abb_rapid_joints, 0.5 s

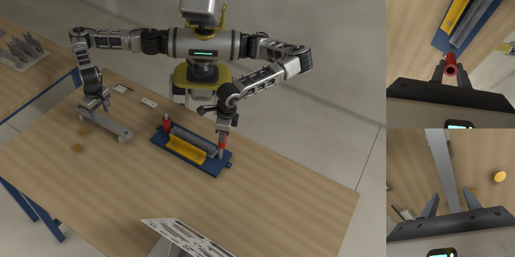R joints 95 93 -89 120 -87 96 -33, 319 -410 86, 0 0 -100, 86 -50 0, 58. L joints 120 24 -111 90 117 -83 140, 457 90 164, 0 0 -100, -99 17 0, 28. Torso joints 361. Base. Camera 1222 12 1119, -64 -3 -77, -6 100 1
T_ROB_R: MoveAbsJ [94.8,92.9,-88.6,119.6,-87.2,95.7,-33.1], vmax, fine, tool0;
T_ROB_R: g_MoveTo 57.7;
T_ROB_L: MoveAbsJ [119.8,24.2,-110.6,90.4,116.9,-83.4,139.8], vmax, fine, tool0;
T_ROB_L: g_MoveTo 28.1;
Set_torso [361.2];
Set_base [0.0,0.0,0.0];

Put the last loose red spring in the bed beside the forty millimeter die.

T_ROB_R: MoveAbsJ [94.8,92.9,-88.7,119.6,-87.3,95.5,-33.0], vmax, fine, tool0;
T_ROB_L: MoveAbsJ [114.7,24.3,-114.5,93.6,112.0,-76.0,141.8], vmax, fine, tool0;
T_ROB_L: g_MoveTo 18.1;
Set_torso [362.0];
Set_base [-0.1,0.0,0.0];
